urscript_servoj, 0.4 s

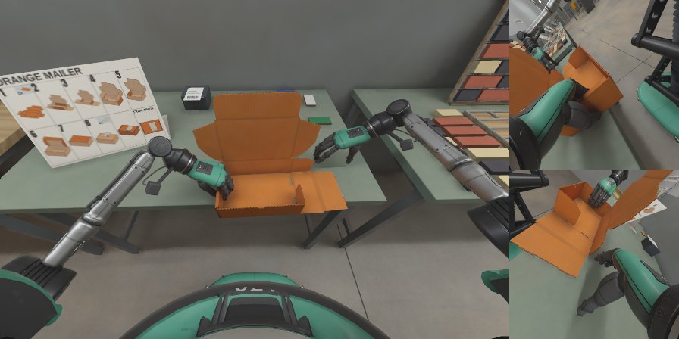R joints 50 47 -42 66 103 -86 -88, 510 -284 875, 0 12 -99, -3 99 12, 96, tips 15 -12 123, 21 106 124, 4 107 125, -12 107 121, -29 104 102. L joints 20 37 -25 109 80 -84 -60, 374 107 865, -4 -12 -99, 9 99 -12, 3, tips 17 -39 123, 22 -58 126, 4 -56 124, -13 -55 121, -27 -57 109. Torso joints 291. Base. Head 0 48. Camera 112 0 1339, 61 0 -79, 0 -100 0
servoj([0.8742, 0.8244, -0.7329, 1.1483, 1.7973, -1.4948, -1.5313]) # right
rq_move(0) # right
set_thumb([0.015, -0.012, 0.123]) # right
set_index([0.021, 0.106, 0.124]) # right
set_middle([0.004, 0.107, 0.125]) # right
set_ring([-0.012, 0.107, 0.121]) # right
set_little([-0.029, 0.104, 0.102]) # right
servoj([0.3417, 0.6469, -0.4356, 1.9059, 1.4014, -1.4606, -1.0425]) # left
rq_move(247) # left
set_thumb([0.017, -0.039, 0.123]) # left
set_index([0.022, -0.058, 0.126]) # left
set_middle([0.004, -0.056, 0.124]) # left
set_ring([-0.013, -0.055, 0.121]) # left
set_little([-0.027, -0.057, 0.109]) # left
set_torso([0.291])
set_base([0.000, 0.000, 0.0000])
set_head([-0.0007, 0.8366])

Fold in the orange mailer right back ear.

servoj([0.9074, 0.7741, -0.7535, 1.1216, 1.7677, -1.5022, -1.5257]) # right
set_index([0.021, 0.107, 0.124]) # right
set_ring([-0.013, 0.107, 0.122]) # right
set_little([-0.029, 0.105, 0.102]) # right
servoj([0.3418, 0.6470, -0.4357, 1.9039, 1.4023, -1.4613, -1.0452]) # left
rq_move(255) # left
set_thumb([0.015, -0.057, 0.116]) # left
set_index([0.020, -0.045, 0.120]) # left
set_middle([0.004, -0.049, 0.121]) # left
set_ring([-0.012, -0.052, 0.120]) # left
set_little([-0.028, -0.057, 0.109]) # left
set_base([0.000, 0.000, -0.0003])
